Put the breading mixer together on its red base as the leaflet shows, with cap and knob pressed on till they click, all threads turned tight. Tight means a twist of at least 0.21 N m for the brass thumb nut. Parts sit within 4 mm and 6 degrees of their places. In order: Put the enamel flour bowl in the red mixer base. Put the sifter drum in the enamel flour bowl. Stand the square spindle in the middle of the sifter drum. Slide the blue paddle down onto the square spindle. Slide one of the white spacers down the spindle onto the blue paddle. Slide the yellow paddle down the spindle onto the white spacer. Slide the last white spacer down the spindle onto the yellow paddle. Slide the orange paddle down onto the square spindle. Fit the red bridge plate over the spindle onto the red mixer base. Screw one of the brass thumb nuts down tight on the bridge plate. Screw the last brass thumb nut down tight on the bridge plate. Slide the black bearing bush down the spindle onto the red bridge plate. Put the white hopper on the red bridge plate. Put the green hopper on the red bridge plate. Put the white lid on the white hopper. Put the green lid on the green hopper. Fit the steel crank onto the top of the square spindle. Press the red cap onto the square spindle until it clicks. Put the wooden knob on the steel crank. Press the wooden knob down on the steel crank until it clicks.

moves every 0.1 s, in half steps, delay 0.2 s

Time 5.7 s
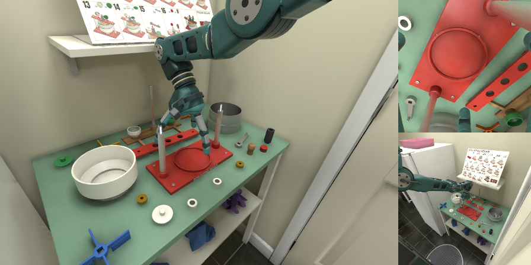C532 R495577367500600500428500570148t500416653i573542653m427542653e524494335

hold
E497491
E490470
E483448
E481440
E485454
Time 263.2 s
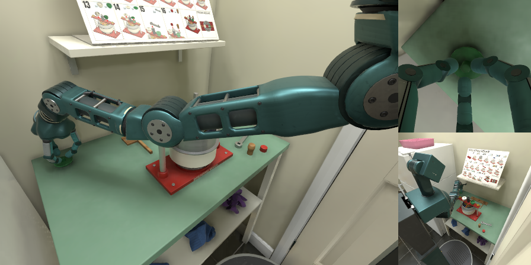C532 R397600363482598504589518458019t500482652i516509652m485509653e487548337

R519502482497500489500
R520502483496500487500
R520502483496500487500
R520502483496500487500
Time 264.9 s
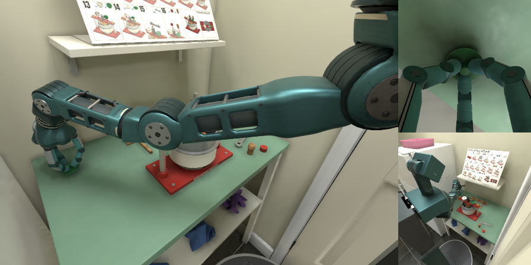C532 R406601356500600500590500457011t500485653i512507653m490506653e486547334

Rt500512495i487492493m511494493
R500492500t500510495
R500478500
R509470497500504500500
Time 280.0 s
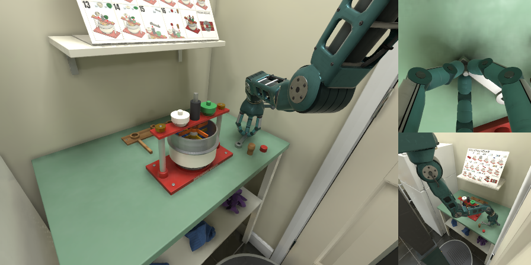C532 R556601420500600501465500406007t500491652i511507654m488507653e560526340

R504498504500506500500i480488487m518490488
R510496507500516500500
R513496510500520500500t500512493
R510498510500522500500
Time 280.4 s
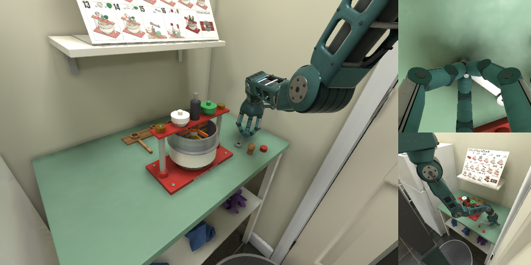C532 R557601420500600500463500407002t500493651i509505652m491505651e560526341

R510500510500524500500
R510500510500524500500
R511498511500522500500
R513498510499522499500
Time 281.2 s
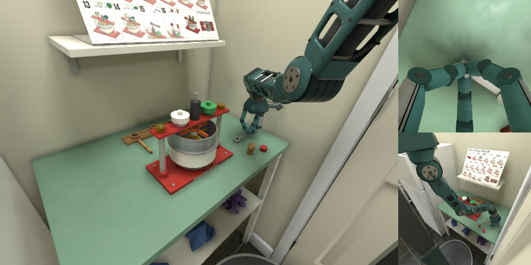C532 R561601424499600500434500425002t500493651i509505652m491505651e559523349

R510500507500518500500
R506502506500514500500
R503502503499508499500i481487486m517489488
Ri481487486m517489488
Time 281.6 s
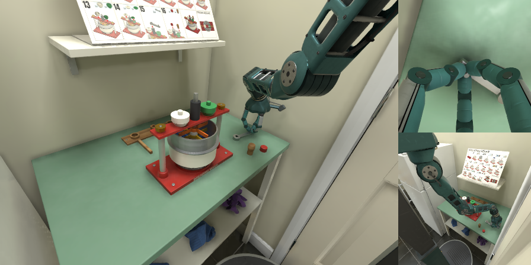C532 R564601426500600500424500435002t500493651i509505652m491505651e559521353

R500500500i481487486m517489488
Ri481487486m517489488
Rt500509495i485490490m513491492
Rt500503498i495496497m505497497
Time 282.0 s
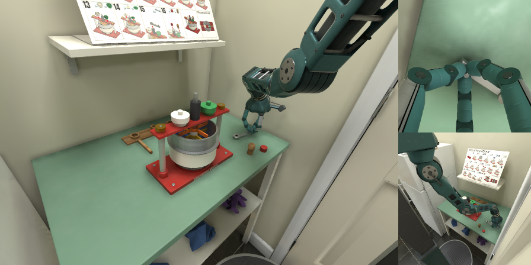C532 R564601426500600500423500437002t500493651i509505652m491505651e559521354

Rt500499500i501500500m499500500
Rt500499500i501501500
Rt500499500i501501500m499501500
Rt500498500i502501500m498501500
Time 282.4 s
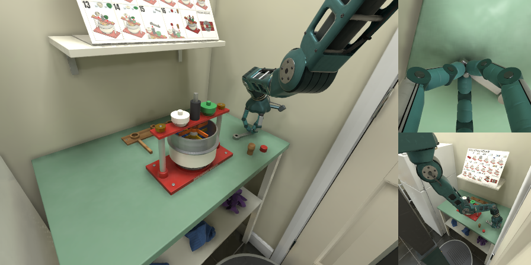C532 R564601427500600500423500437005t500491651i510506653m489506652e559521354

Rt500494500i505503500m495503500
Rt500488501i510506500m490506500
Rt500483501i513508500m486508500
Rt500484501i513507500m487507501
hold
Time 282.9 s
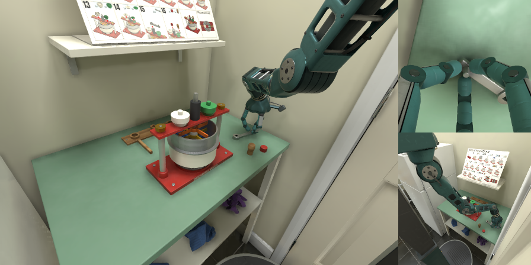C532 R564601426500600500423500437022t500482652i517510653m483510652e559521354

Rt500495500m496502500
hold
hold
hold
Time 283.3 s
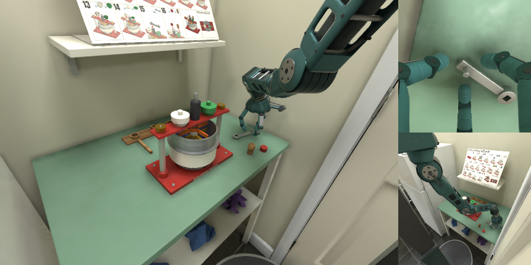C532 R564601426500600500423500437047t500468652i528516653m472516652e559521354

hold
R500496500
R500480500
R499464499500498500500
R493458496500492500500
R486460491500484500500
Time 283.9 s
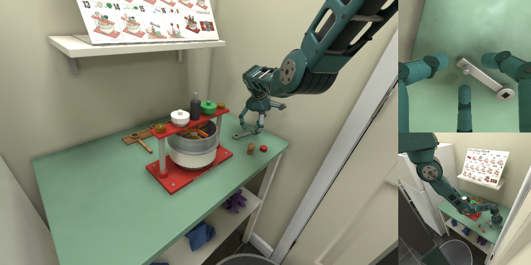C532 R564597426500600500423500436048t500468652i528516653m472516652e559522352

R478466486500474500500
R470472484500466500500
R469482483500462500500
R469490483499462501500
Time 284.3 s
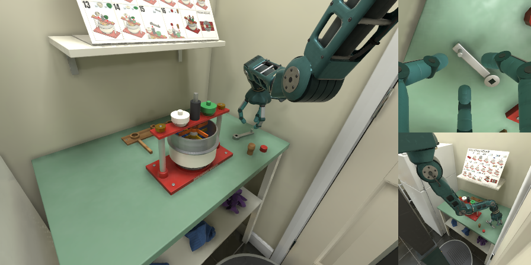C532 R559589424501600501438501422048t500468652i528516653m472516652e559524346

R470496481499462501500
R472500483500462500500
R473504484500462500500
R472504486500462500500
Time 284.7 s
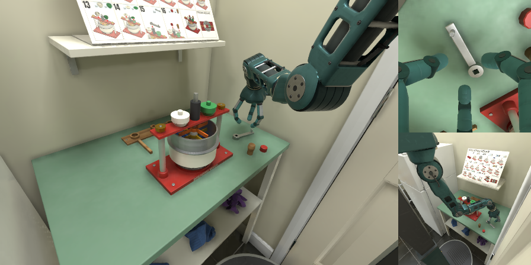C532 R553589420500600500459500409048t500468652i528516653m472516652e559526340

R473504484500462500500
R476504487501464501500
R480504489500468503500
R483504489499472501500
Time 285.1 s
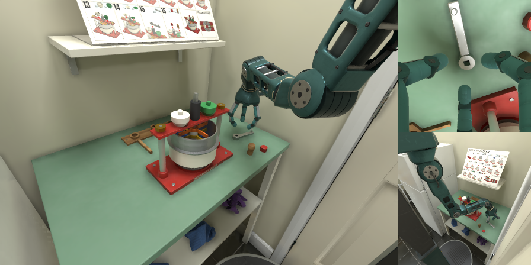C532 R548589417501600501485501401048t500468652i528516653m472516652e560527335

R487502493500480500500
R492502494500486500500
hold
R499500499
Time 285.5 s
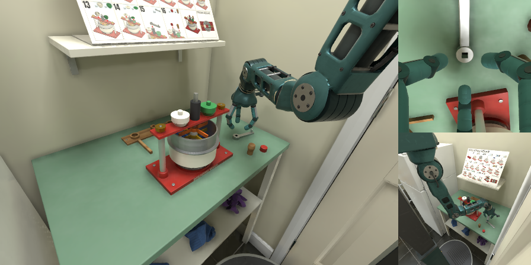C532 R545590415500600500501500400048t500468652i528516653m472516652e560528334

hold
hold
R500522500
R501542501500502500500
R501552501
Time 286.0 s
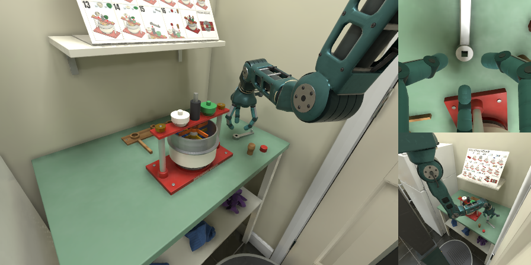C532 R545591415500600500502500400048t500468652i528516653m472516652e560528334

R501548501
R501540501
R500530500
R500518500
